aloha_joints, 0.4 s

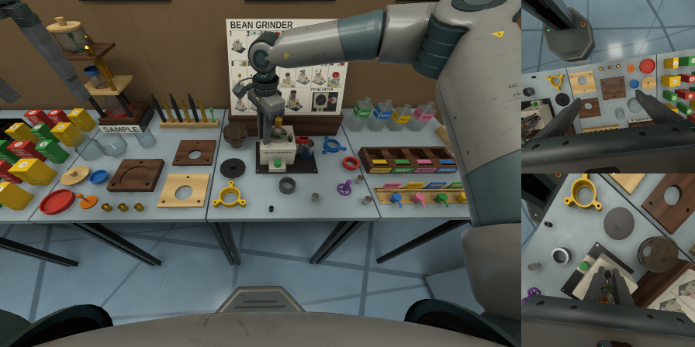R joints 105 15 -108 90 -75 76 -49, 623 -18 110, 0 0 -100, 87 50 0, 22. L joints 130 64 -99 107 -64 111 -134, 479 408 351, 0 0 -100, 0 100 0, 128. Torso joints 676. Base. Camera 131 1 544, 61 -1 -79, -1 -100 0
[2.277, 1.115, -1.723, 1.865, -1.122, 1.935, -2.330, 1.00, 1.837, 0.262, -1.891, 1.567, -1.304, 1.326, -0.859, 0.17, 0.676, 0.000, 0.000, 0.000]

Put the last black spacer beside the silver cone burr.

[2.277, 1.115, -1.723, 1.866, -1.122, 1.935, -2.330, 1.00, 1.870, 0.266, -1.870, 1.566, -1.274, 1.359, -0.866, 0.17, 0.676, 0.000, 0.000, 0.000]
